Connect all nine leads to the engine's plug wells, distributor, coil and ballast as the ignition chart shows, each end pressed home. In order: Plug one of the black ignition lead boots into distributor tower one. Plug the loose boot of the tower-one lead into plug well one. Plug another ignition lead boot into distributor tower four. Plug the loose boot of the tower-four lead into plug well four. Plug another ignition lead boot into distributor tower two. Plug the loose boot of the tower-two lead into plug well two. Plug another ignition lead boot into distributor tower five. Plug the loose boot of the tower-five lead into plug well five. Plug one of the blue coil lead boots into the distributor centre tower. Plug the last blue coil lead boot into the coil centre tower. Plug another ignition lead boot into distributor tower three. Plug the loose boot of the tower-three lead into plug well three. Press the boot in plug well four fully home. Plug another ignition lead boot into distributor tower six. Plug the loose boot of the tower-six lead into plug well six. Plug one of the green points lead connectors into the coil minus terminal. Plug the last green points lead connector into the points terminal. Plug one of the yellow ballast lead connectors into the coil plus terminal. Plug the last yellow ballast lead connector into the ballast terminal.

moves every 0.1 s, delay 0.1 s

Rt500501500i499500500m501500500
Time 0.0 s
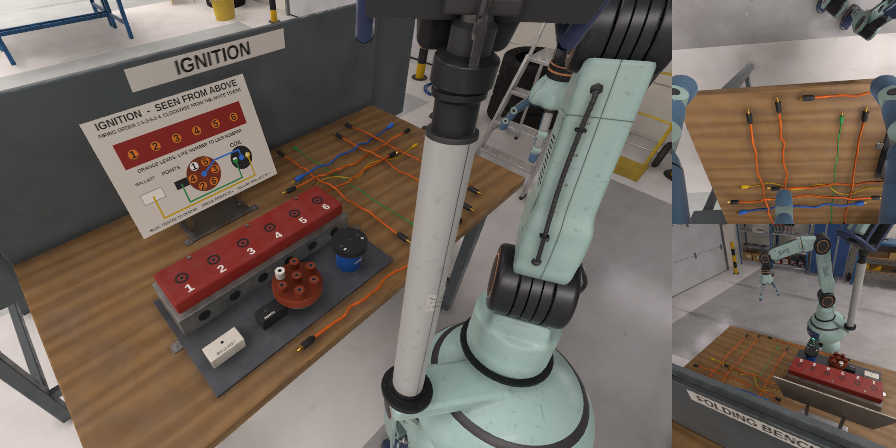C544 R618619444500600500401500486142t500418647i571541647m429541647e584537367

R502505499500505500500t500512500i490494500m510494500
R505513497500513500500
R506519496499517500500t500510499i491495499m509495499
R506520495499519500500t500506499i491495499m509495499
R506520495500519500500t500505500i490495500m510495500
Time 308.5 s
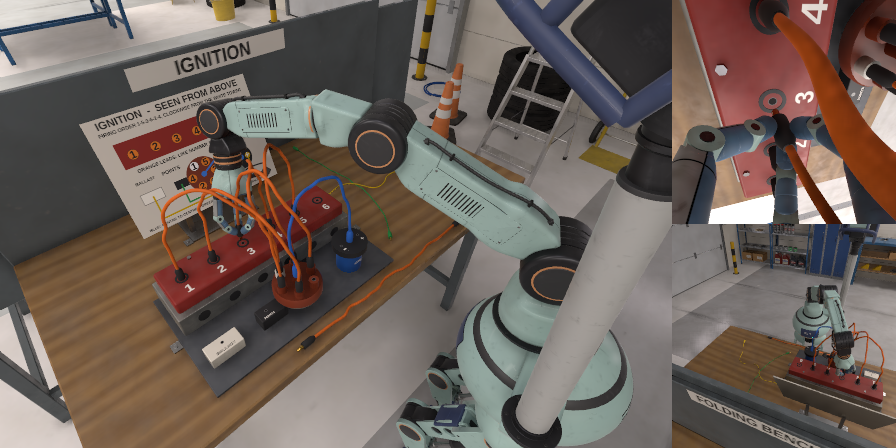C544 R444656406503595469521469407011t500485646i512507646m491508646e521587391

hold
Rt500515492i480491488
R500501500500500499500
R500505499501500497500
R500509499502500496500
R499508499
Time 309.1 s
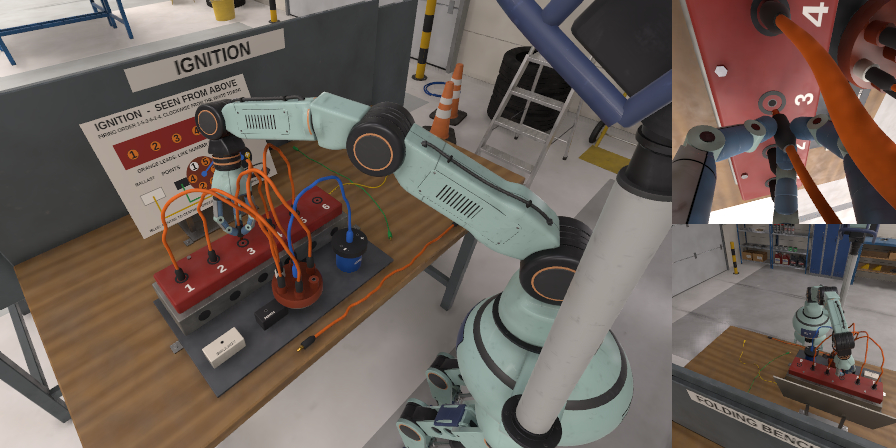C544 R444657406506595470521470407011t500485646i512508646m490508646e519590391

R500506500
R500504500
R500504500
R500506500
R500507500
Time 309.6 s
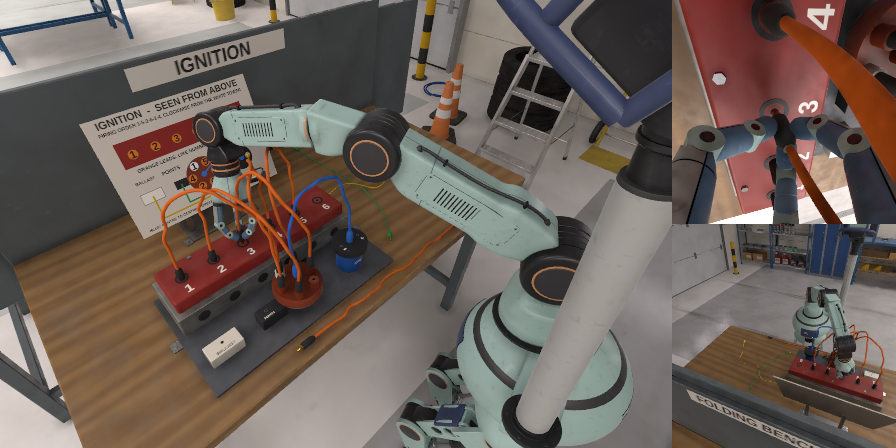C544 R444660406507595471521470407011t500485646i512508646m490508646e519591391

R500508500
R500510500
R500510500
R500511499
R500513499t500513493i480490488m516490490
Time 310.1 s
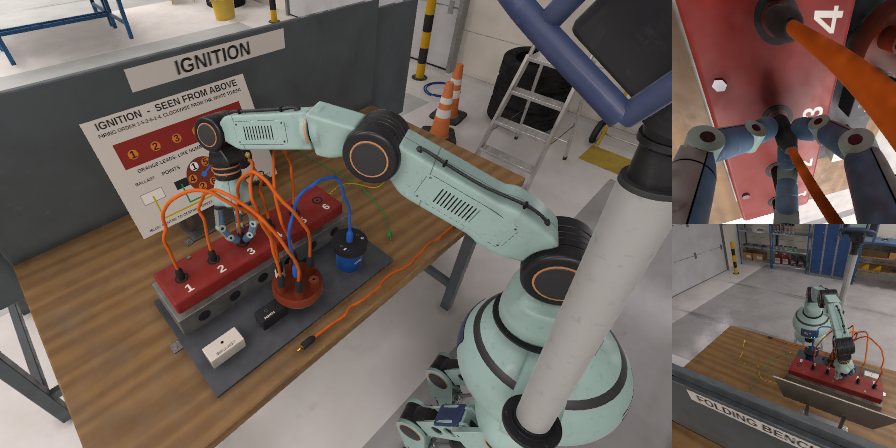C544 R444663406507595471521470407011t500486645i511509646m491509646e518592391

R500514499
R500512499t500512495i482487489m516486489
hold
R500509498
hold
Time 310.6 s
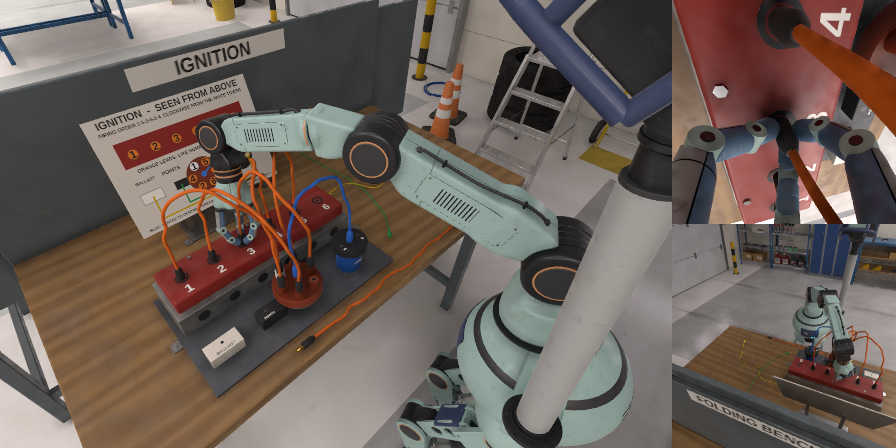C544 R444665406507595471521470407011t500487645i511510646m491510646e518592391

hold
R500506498
R500503498
R500501498
R500498498
R500498499
hold
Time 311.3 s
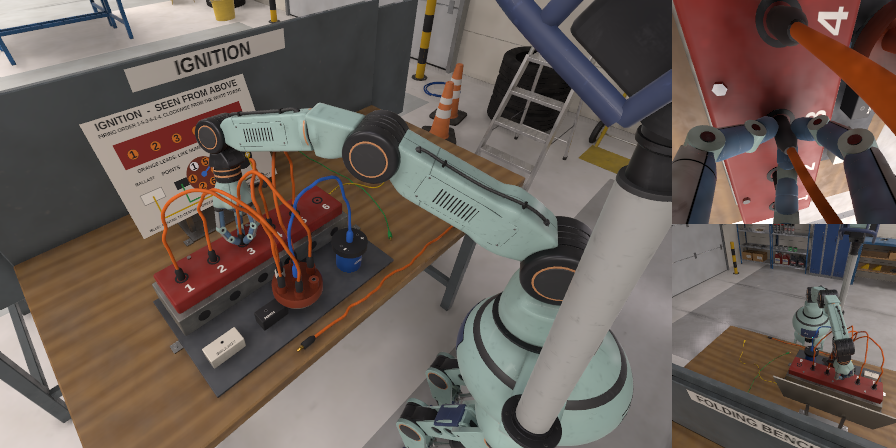C544 R444664406507595471521470407011t500485646i511508647m491508646e518592391

R500499499
hold
Rt500511494i486492491m512491492
Rt500504499i495497498m504497498
Rt500499500i501500500m499501500
Rt500497500i503502500m497502500
Rt500495499i504502499m496502499
Rt500494500i506503499m492503500
Rm493502501
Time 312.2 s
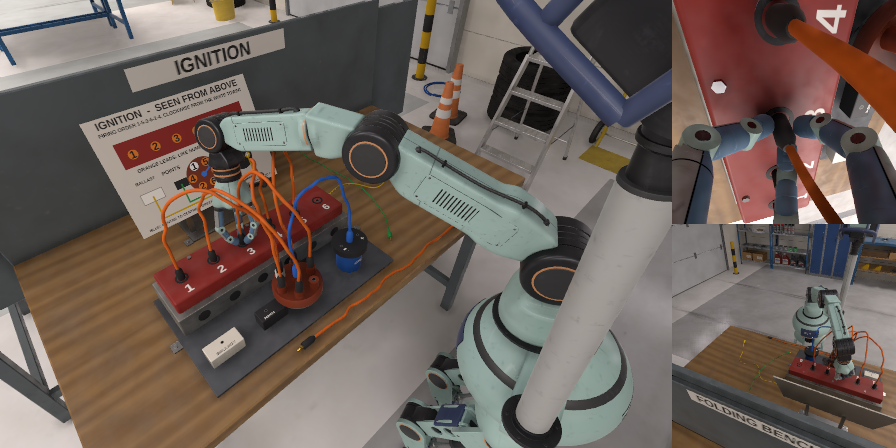C544 R444664406507595471521470407018t500481646i515509647m488510646e518592391

Rt500499501i503501500m495500501
hold
R499496503
R499490506
R498484510
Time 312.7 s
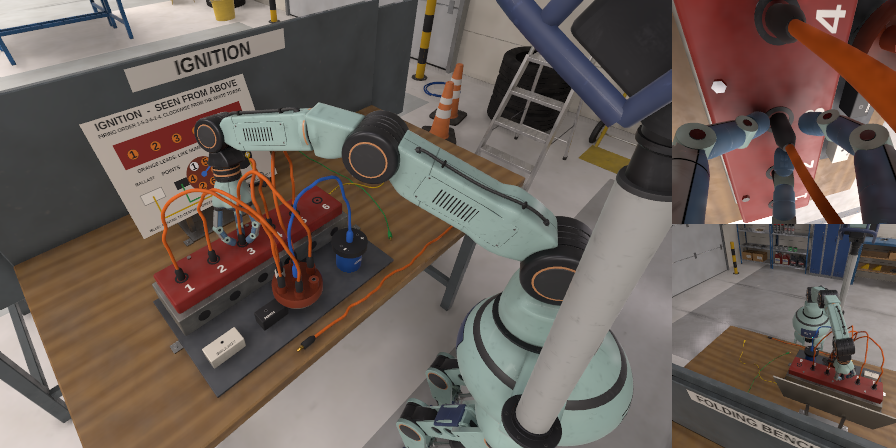C544 R443663406507595471521470407027t500478647i519511646m481511647e518593391

R496480513
R496479514
R498483511e488549508
R500491506e490542506
Re495519502
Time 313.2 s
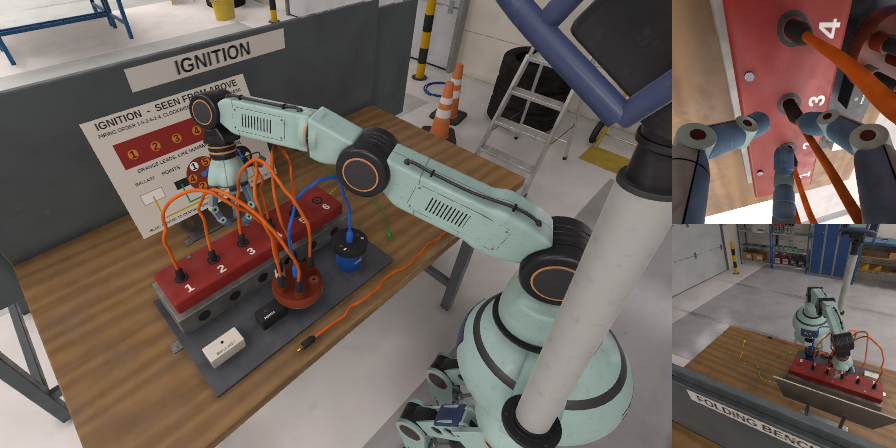C544 R442653412507595471521470407027t500478647i519511646m481511647e515606394

hold
hold
hold
hold
R506492505499500500500t500492500i507503500m493504500e509467502
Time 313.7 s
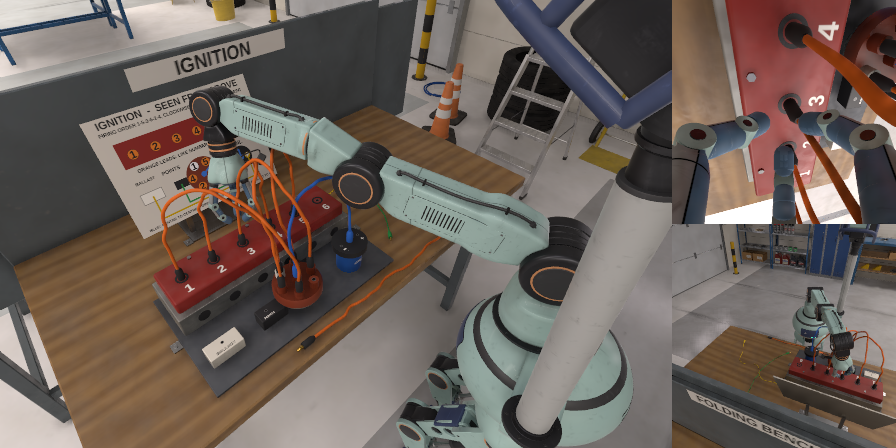C544 R442652413508595471521470407027t500478647i519511646m481511647e514611395

R513484510497500501500e516450505
R522479516497502501500i505503500e520453508
R531482524498505500500
R538483529498507500500
R541487530498508499500
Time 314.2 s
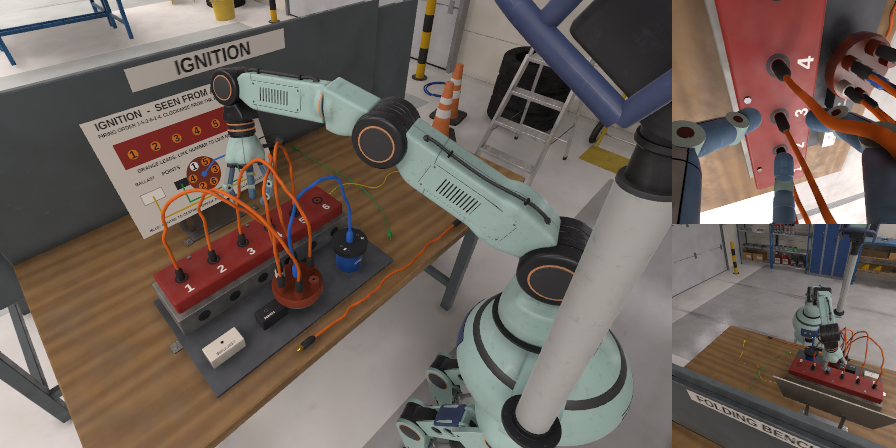C544 R453644421505594466516466407042t500470647i525515646m475515647e523589398

R544490529498510498500
R545493527499510498500
R547495525500510498500i501500501
R548496523500511497500
R550497521500511497500i502499500
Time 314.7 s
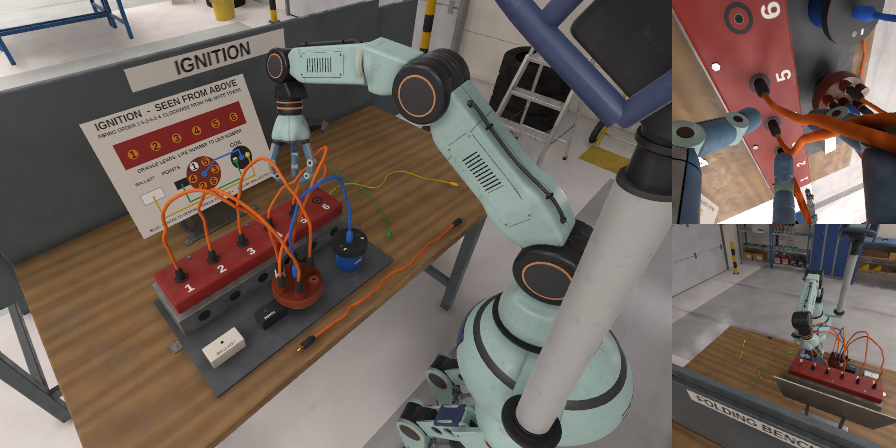C544 R478640436501593463497463407042t500470647i524515647m474515647e540570403

R550499518501510497500i503499500
R552501516502510497500i505498500
R554502514502510497500i508495500
R557503513503510497500i513492501
R560503513503509497500i519486501m502499499
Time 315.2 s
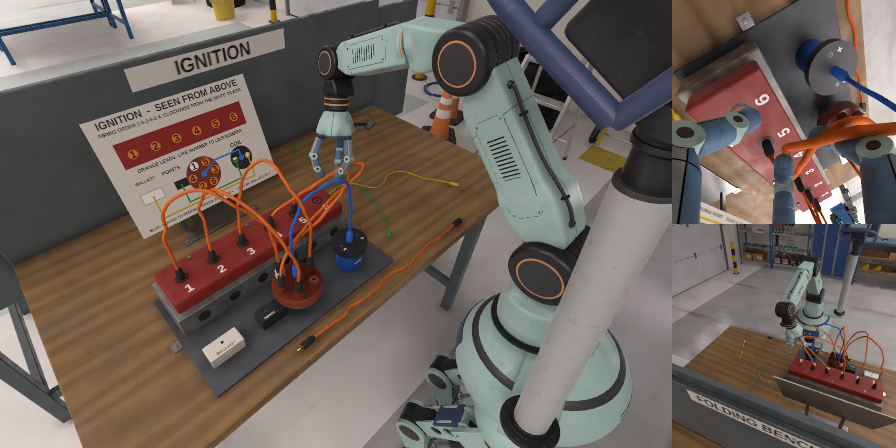C544 R503642443497594466475467409045t500470647i510528645m472516647e556557401

R563504512504508496500i526479502m503499499
R569504513504506496500i531477501
R575504513504504497500i535475499
R511497503499498501500t500503500i535470498m503498500 B500500500
Ri536468497
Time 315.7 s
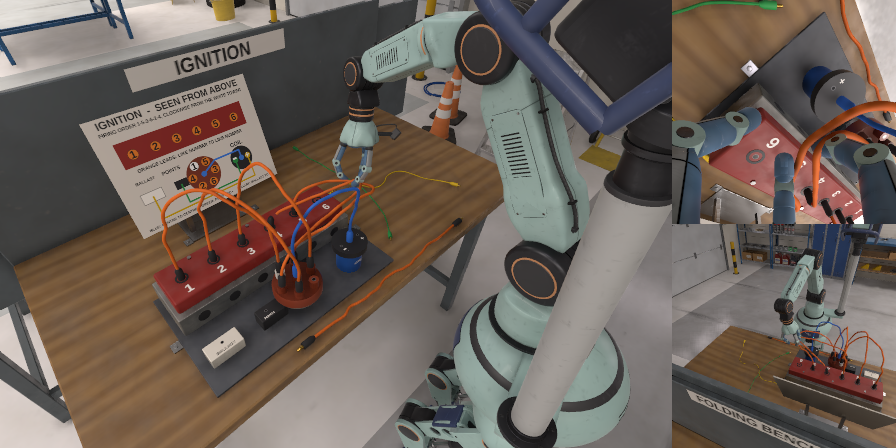C544 R514647443497596474457475413045t500470647i507532645m475515646e564550396

Ri536465496
Ri537462495
Ri538461495
R519494508
R517494507
Ri537461496
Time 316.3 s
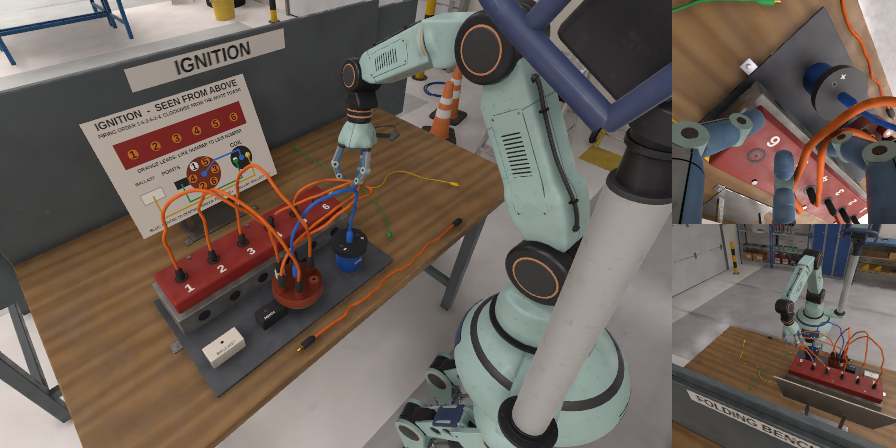C544 R513648442496597474455475414042t500473647i510533644m478513646e564550396

R517495506
R516495506
R516495506
R515495506
R514495506
hold
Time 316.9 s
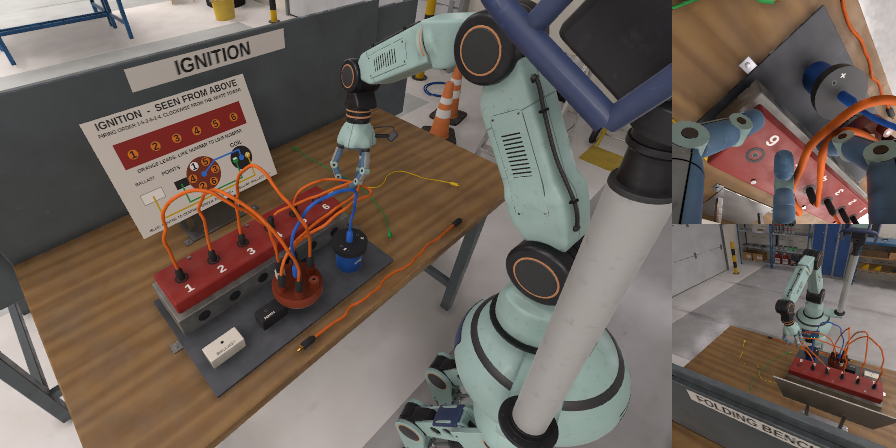C544 R512648442497596474456475414042t500473647i511534644m478513646e563550396

R514495506
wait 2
Ri535460497
Rm499500500
Rt500499500i536461497m498501500
R513494504497495504500t500487500i547468496m488507501
R510491502494495507500t500477500i559475493m479512500
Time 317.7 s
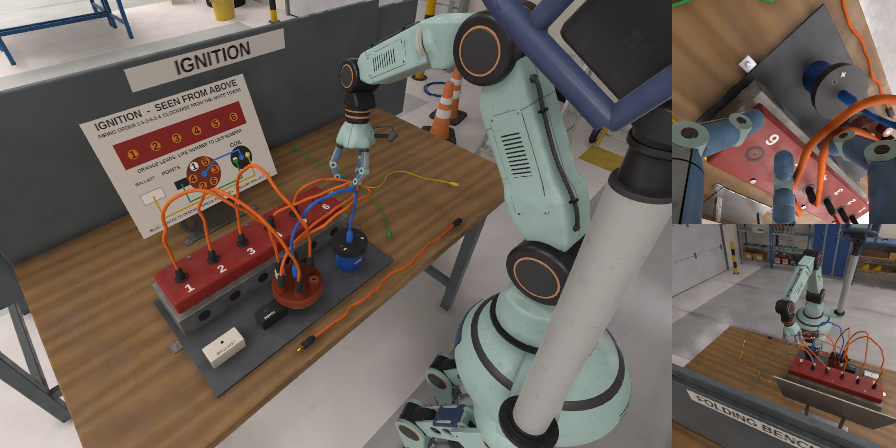C544 R512648442496596473456475414045t500472647i512534644m476513646e563550396

R507490500493495508500i560477492
R506489499492495509500i557475490m486509499
R506488499492495509500i554474491m494504500
R506488499492494509500i552473491m498501500
R506489498492493509500i550472491
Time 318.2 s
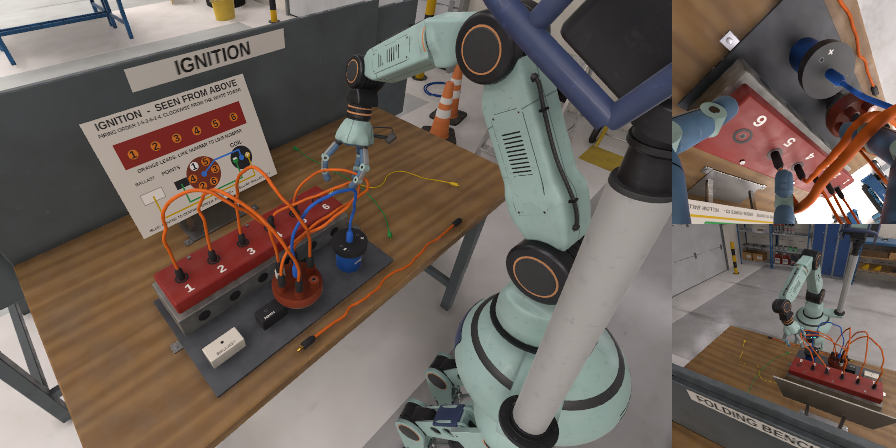C544 R508645439483592464459460418088t500450647i533544643m455526647e564550397

R504489497491494509500i548472491m501500500
R502489497491494509500i546473491m501500500
R502488497492494509500i544476491
R503489497492494509500i540480491
R503490497492495509500i538483491
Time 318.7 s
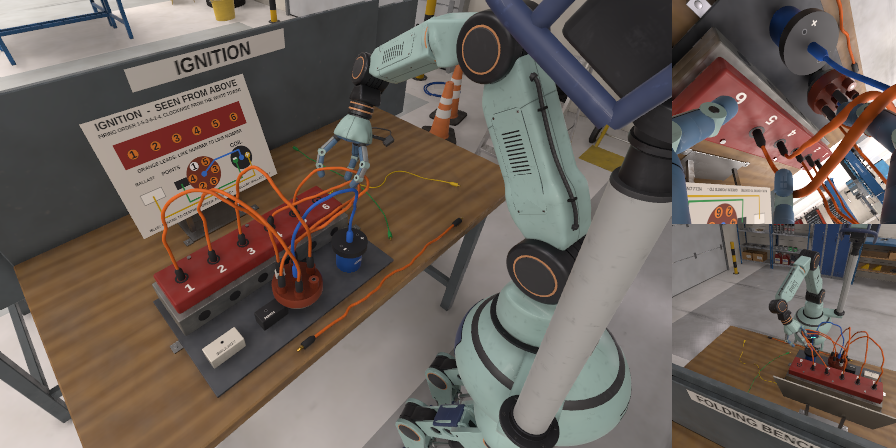C544 R504641436471584453467446423085t500450647i545528645m456525647e565551399

R502490497492495508500m500501500
R502489497492495508500i532490491
R504491498494495506500i529493492
Ri526496493m499502500
Ri524497493m499503500
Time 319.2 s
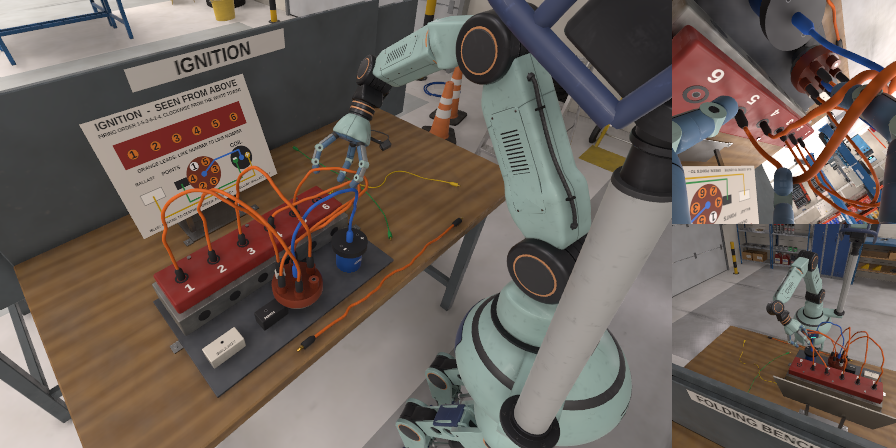C544 R501639434463576446474436428086t500450647i552518646m457524647e565552401

R507495502i523498494
Ri522499495m498504500
Ri520500495
Ri517501496
Ri516502496m498505500
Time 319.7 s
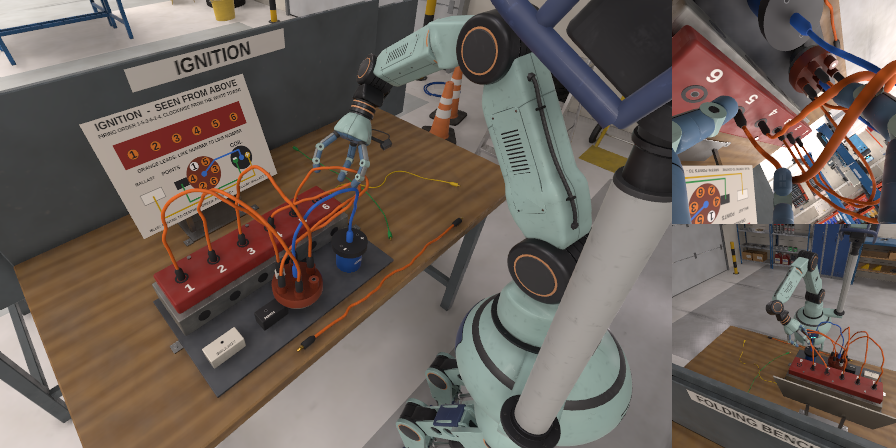C544 R501638434463575445475435428087t500450647i552519646m457523647e565552402

Ri514503497
Ri513503498
R505497501i513502498m499505500
Ri512501498
Ri512501498
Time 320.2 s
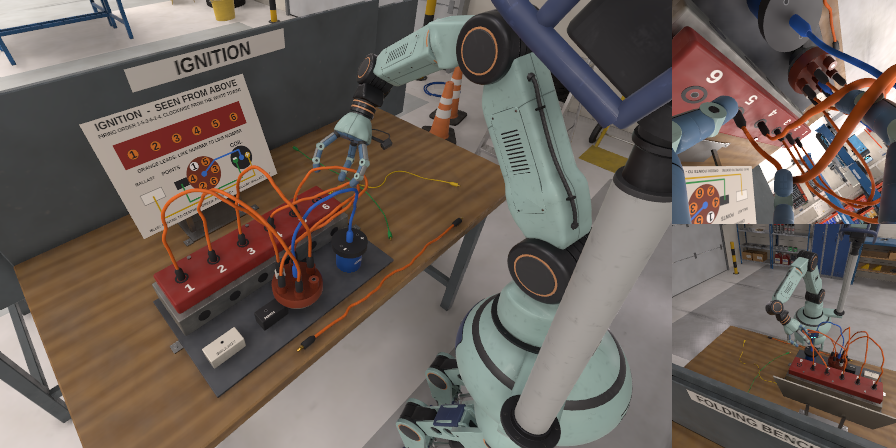C544 R502638434464575445475435428089t500450647i552524646m456526647e565552402

Ri508501499m500503500
Ri501500500
Ri497500501
Ri495500501
Ri493499501
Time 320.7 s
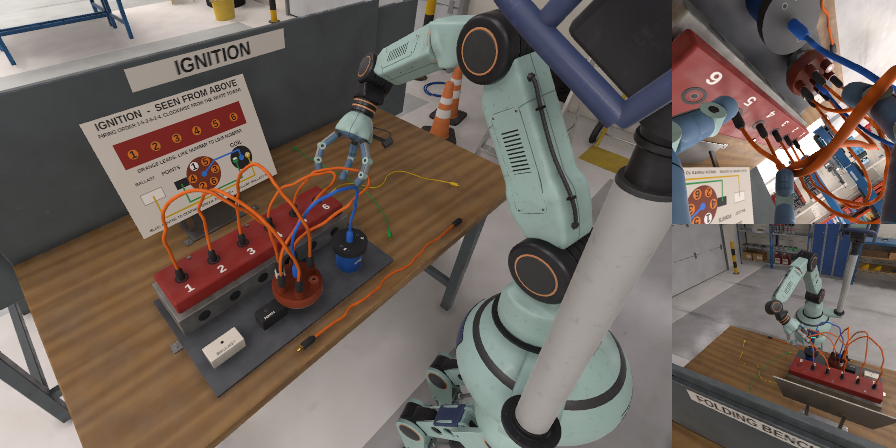C544 R503638434465575444476435428091t500450647i554526646m456526647e564553402

Ri493499500
Ri493499500
Ri494499500m501501499
Ri495499500
Ri496499500
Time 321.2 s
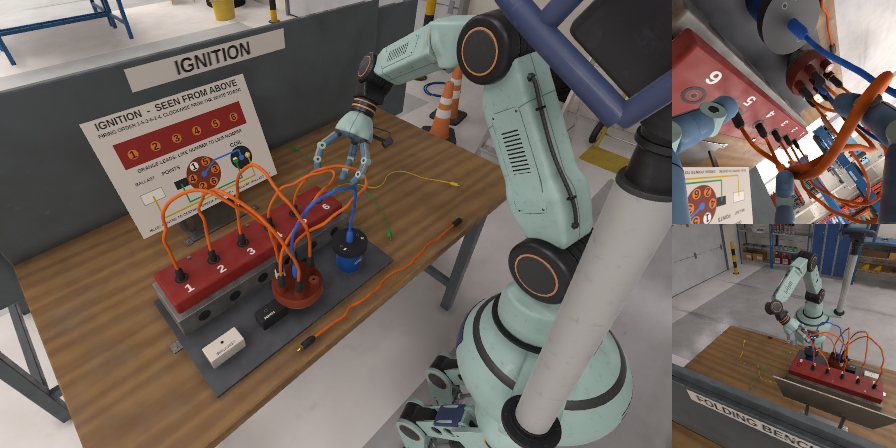C544 R503638434465575444477435428087t500450647i546525646m455527646e564553402

R501496501i497499500m502500500
R503489503i497500500
R505483504m502500500
R506480505m501500500
R506480505i501499500
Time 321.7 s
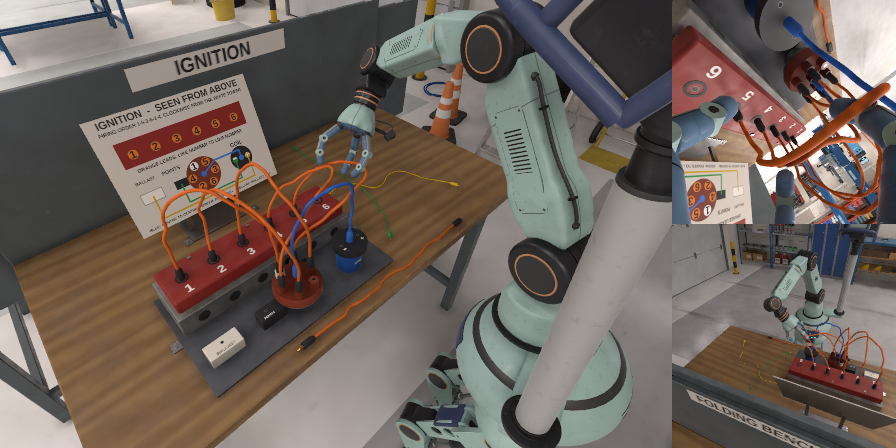C544 R504632435465575444477435428083t500450647i541525646m457527646e566552401

R506482505m500499500
R506482505i502500500
R506481506
R505481505
R505481505i501500500
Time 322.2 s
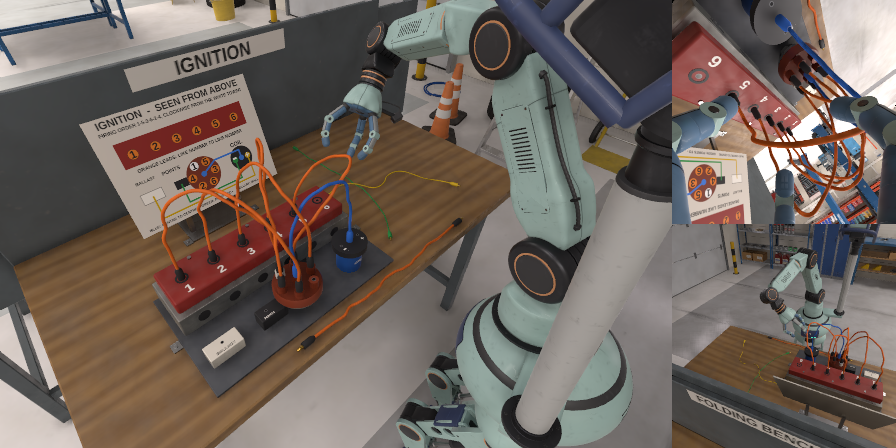C544 R508621439465575444477435427084t500450647i543525646m456526646e569550400

R505481505
R506481505
R505485504
R502493502
hold
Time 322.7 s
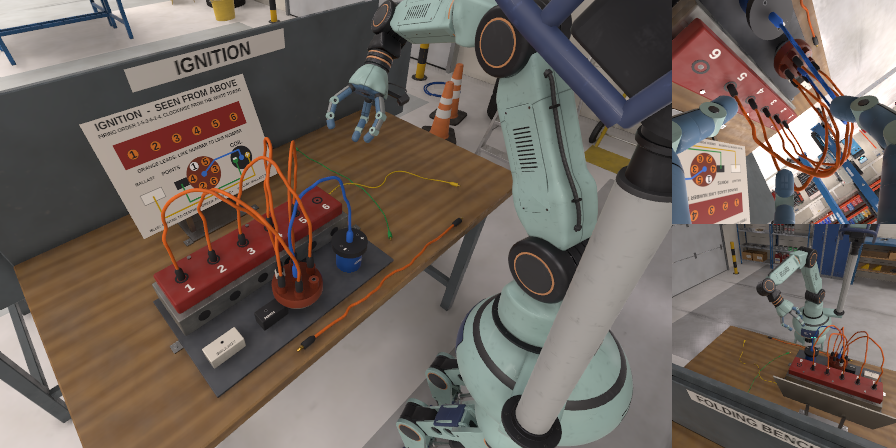C544 R510613441465575444477435427084t500450647i543525646m456526646e570549400

hold
hold
hold
hold
hold
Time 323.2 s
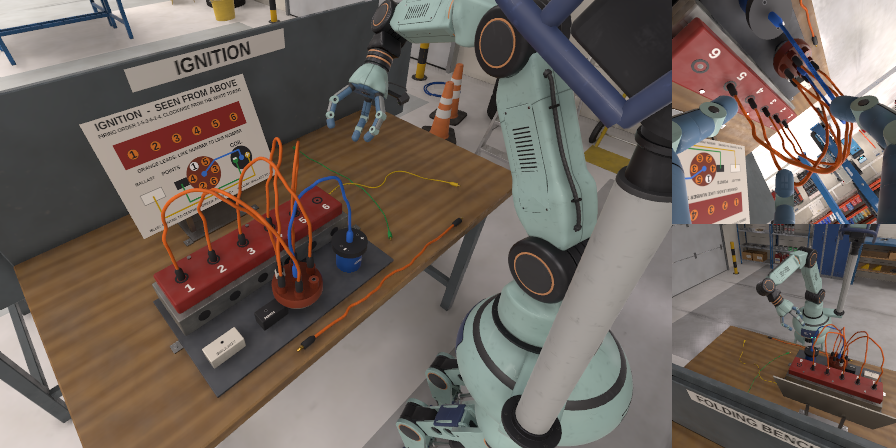C544 R510613441465575444477435428084t500450647i543525646m456526646e570549400

hold
hold
hold
hold
hold
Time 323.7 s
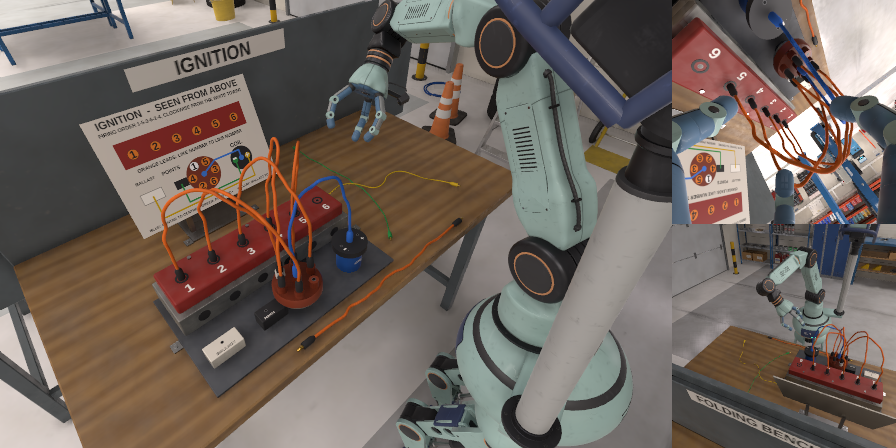C544 R510613441465575444477435428084t500450647i543525646m456526646e570549400

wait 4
R487508504501496501500t500506499i495497500m505496500
R472517507503493501500t500512499i489494500m510493500
R461524510506490501500t500512500m510494500
R456527511508488501500t500511500i490494500m510494500
R453528509508488501500t500511500i490494500m510494500
